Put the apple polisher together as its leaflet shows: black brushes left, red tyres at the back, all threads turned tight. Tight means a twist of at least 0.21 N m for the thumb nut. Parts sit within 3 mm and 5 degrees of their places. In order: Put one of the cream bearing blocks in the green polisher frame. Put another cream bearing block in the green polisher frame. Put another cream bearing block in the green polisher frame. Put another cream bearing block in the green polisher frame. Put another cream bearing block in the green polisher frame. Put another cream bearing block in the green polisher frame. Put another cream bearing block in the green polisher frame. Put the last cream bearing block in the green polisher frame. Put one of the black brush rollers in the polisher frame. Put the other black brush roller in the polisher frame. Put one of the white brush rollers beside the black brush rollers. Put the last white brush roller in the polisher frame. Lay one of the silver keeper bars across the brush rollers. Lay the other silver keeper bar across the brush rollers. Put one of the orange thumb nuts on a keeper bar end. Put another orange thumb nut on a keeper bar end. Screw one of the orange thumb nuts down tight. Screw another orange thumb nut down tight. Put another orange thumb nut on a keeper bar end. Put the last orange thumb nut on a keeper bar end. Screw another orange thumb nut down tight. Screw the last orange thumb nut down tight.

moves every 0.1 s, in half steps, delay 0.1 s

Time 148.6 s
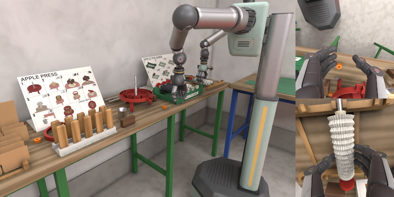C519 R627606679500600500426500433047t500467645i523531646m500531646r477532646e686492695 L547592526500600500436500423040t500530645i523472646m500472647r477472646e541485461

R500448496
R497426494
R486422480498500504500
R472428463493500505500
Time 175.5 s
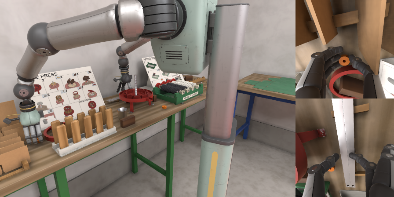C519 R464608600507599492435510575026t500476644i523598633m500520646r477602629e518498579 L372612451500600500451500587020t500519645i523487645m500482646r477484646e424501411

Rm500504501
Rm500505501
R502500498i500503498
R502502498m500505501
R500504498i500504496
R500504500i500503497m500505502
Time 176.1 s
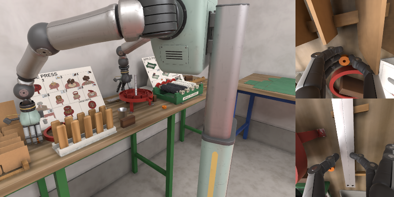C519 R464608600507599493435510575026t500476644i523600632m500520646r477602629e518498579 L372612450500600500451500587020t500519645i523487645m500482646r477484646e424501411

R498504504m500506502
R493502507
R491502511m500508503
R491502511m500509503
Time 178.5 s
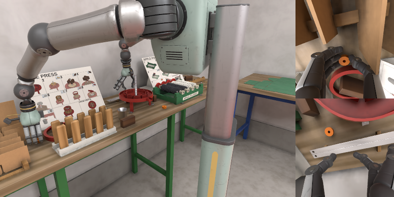C519 R467596604504600504420505440044t500469645i523602629m500530647r477602629e526487583 L372612451500600500451500587019t500519645i523487645m500482646r477484646e424501411

R492478517498406502500e496494500
R492482517496406502500e492502497
R492486519496406502500e487500495 Lt500488496m500509497r500508497
R494496517498404500500e483508494
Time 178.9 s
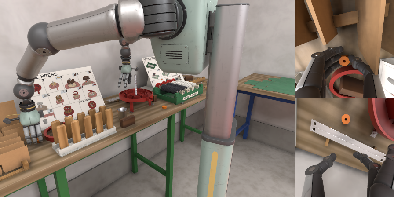C519 R465592608501600503477503403044t500469645i523602629m500530647r477602629e527485584 L372613451500600500451500587019t500519645i523488645m500482646r477483645e424501411

R490502519498406500500e473512489
R492516517496412500500e467524486 Lt500489496
R492526515498418500500e465530486 Lt500491497i500499500m500508498r500507498
R497536510500436500500e469536485 Lt500490496m500508497
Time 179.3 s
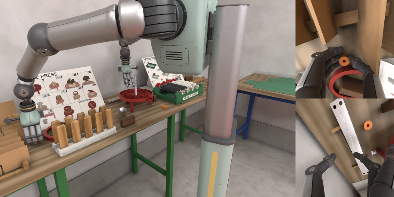C519 R462594613500600500544500410044t500469645i523602629m500530647r477602629e524487582 L372612451500600500451500587019t500518645i523488645m500482646r477483645e424501411

R498544504500456500500e468538482
R496544498500476500500 Lt500491497
R493536489500490500500
R488524483
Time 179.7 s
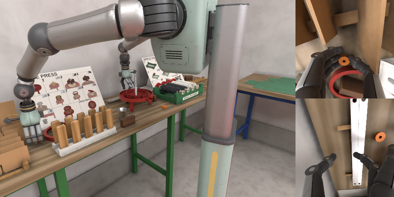C519 R461603614500600500567500426044t500469645i523602629m500530647r477602629e519494580 L372613451500600500451500587019t500518645i523487645m500481646r477483646e424501411

R484518478
R486514480
R490512483 Lm500508498
R495508489
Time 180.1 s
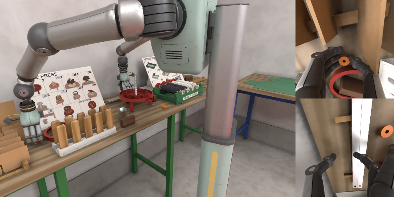C519 R458608610500600500568500426044t500469645i523602629m500530647r477602629e515498577 L372613451500600500451500587019t500518645i523487645m500482646r477483646e424501411

R499506494
R498504498
R496504502t500502500m500499500
R493504505t500505500m500496501
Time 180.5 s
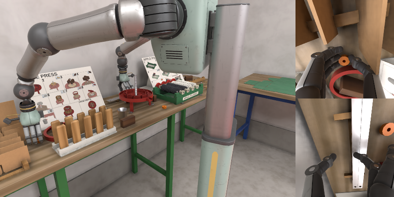C519 R457609610500600499567499426044t500469645i523602629m500530646r477602629e514499576 L372612450500600500451500587019t500518645i523487645m500481647r477483646e424501411

R493504505t500505500
R495504506t500505500m500495500
R495504506t500504500m500495500
R497504506t500503500m500495500
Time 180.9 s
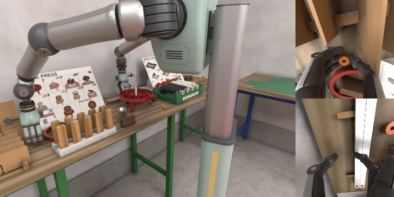C519 R455609611500600499567499426038t500474645i523602629m500530647r477602629e511500574 L372613450500600500451500587019t500518645i523487645m500481647r477483646e424501412

R498500504m500495500
R498496502m500499500
R500496500t500506498i500498502m500492498r500499501
Rt500501500i500501500m500499500r500501500
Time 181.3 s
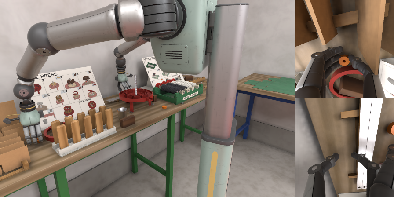C519 R454610612500600500568500426029t500477645i523602629m500524646r477602629e509502572 L372613451500600500451500587019t500518645i523487645m500481647r477483646e424501411

Rt500502500m500497500r500500501
Rt500498501m500501501
Rr500499501
hold
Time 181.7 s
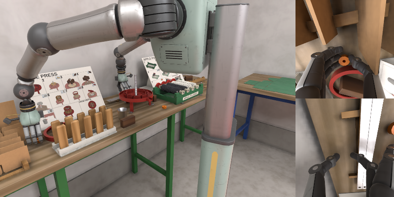C519 R454610612500600500567500426028t500477645i523601630m500522647r477602630e509502572 L372613451500600500451500587019t500518645i523487645m500481647r477483646e424501411

Rt500499500r500501499
hold
hold
hold
R504496496r500502498
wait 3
